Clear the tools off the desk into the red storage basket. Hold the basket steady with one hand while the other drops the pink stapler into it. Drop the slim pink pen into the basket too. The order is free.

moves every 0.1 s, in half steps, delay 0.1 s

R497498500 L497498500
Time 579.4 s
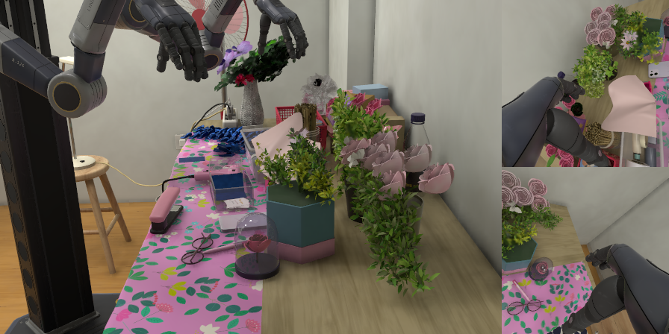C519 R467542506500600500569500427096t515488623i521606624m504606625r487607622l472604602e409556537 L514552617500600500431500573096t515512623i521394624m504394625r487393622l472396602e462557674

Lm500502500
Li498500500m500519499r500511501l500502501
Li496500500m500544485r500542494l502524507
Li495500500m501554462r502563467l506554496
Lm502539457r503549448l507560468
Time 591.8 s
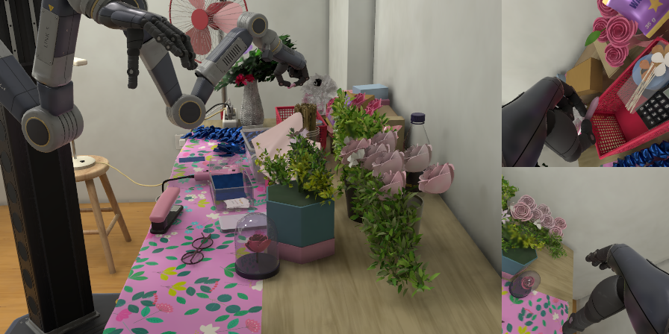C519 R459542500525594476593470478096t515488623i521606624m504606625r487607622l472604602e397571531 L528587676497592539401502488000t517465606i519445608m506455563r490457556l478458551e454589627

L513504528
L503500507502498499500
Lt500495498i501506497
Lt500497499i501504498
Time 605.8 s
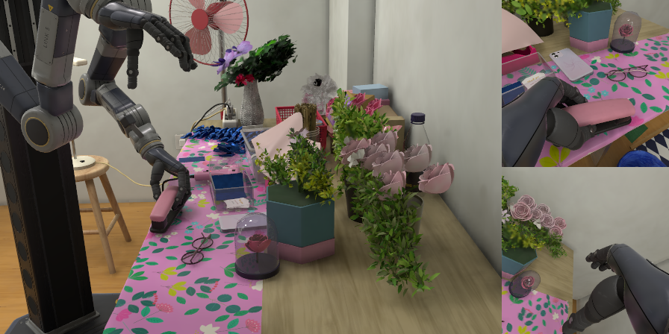C519 R459542500525594477593470478096t515488623i520606624m504593625r487598622l472602604e397571530 L447627555490581442401500517014t516466623i520436624m504439625r488442622l472440609e386580657

Rm502461457r503451448l507440468
Ri498500500m502484471r502479458l505464455
Rl501490466
Rm500499494
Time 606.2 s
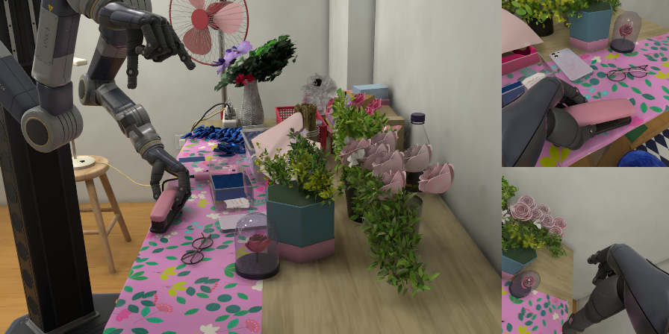C519 R459542500525594476593470478071t515488623i515605624m506544579r490539571l479538566e397571530 L447627555490581442401500517014t516466623i520436624m504439625r488442622l472440609e386580657

Rt500501500i500499500m500500495r500501495l500501495
Rt500509501i500491501l501501497 L498488501
Rt500514501i500488501 L498474501m501510496r500502499
Rt500515501i500485501 L497460500
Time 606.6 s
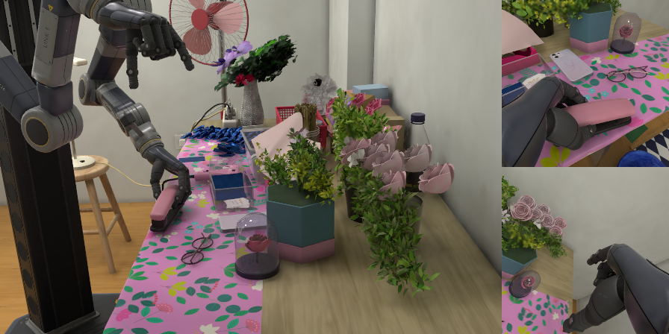C519 R459542500525594476593470478062t515494624i515599625m506544574r490540566l479539560e397571530 L447625555490581443401500517014t516466623i520436624m504439625r488442621l472440609e386580657

Rt500513500i500486500 L497448500
R499500518497494500500t500513500i500487500 L498436504i500515496m500509496r499499501l500501500
R504502546492486496500t500513500i500488500 L502428509
R507504572489480493500t500512500i500488500 L512426524502500499500t503480493i500517495r499498502l500502499
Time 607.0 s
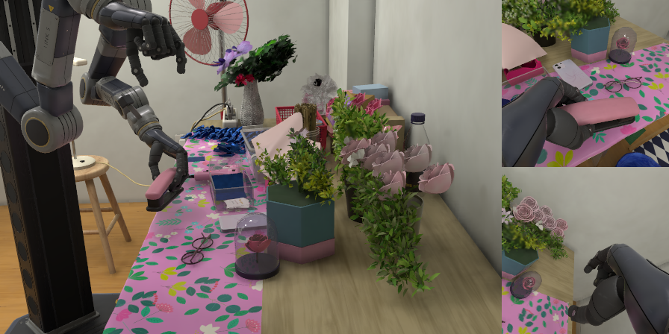C519 R459542504527593475593469483033t515513624i515579625m506544574r490540566l479539560e396573532 L447611555490581443401500517009t514464622i521436625m504444624r488446619l473441609e387580658

R508506586488476492500t500510500i500488500 L524428545503500500500
R510508592485472491500t500509500i500495500 L537440565
R510508592485472491500t500502500i500496500 L549456579501502502500t505479492m501506497
R510508592485474491500t500503500 L555466587504502502500
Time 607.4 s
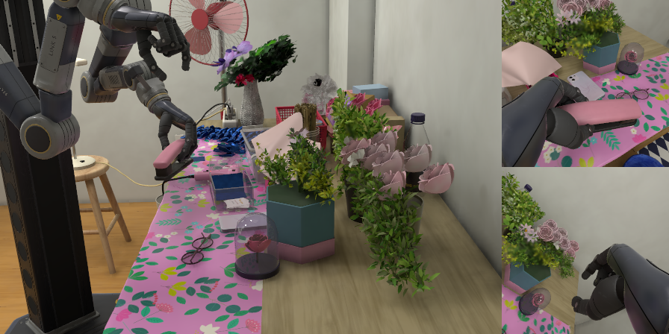C519 R462544521536589472593463503017t515524625i516569625m506544574r490540566l479539560e393577537 L453600566490582444401499517009t514464623i522436625m504444624r488446620l473442608e387578660

R509508593485474491500t500502499i500496499l500500499 L555468587504502502500e508492519
R510508592485472491500t500507498i500492498m500500498r500500498l500500498 L553468588506500501500
R509506591487472490500t500502500i500498500m501500500r500500499l500500499 L552466589507500499500
R509508591487472490500t500504500i500497500m500500499r500500499 L549466589512498498500
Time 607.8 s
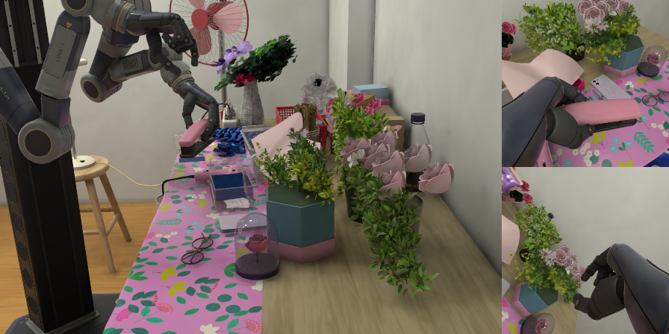C519 R465545541548583471588459525010t515528623i516563624m506544573r490540565l479539559e388582542 L466593585488584448402497518009t514464623i522436625m504444624r488446620l473442608e388576664

R509508591485472491500t500496501i500504501m500500501r500500501l500500501 L549468589516496500500t506479492i498517494l500499501e542536482
R509508591485472491500t500498501i499503501 L547472590520496499500e559540481
R509508591487474490500 L547474590522494498500e569534490
R510508589487474490500 L549478592524494498500t506479492l500501500e573516513
